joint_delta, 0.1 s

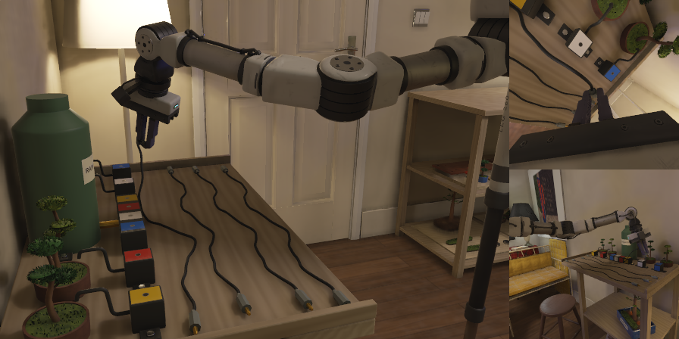R joints -33 79 70 64 -79 -82 -102, 941 -32 111, 24 -28 -93, 93 -22 31, 12. Torso joints 631. Base. Camera 669 924 361, 4 -95 -31, -100 -4 0

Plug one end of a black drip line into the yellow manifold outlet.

R471520535540524504549488
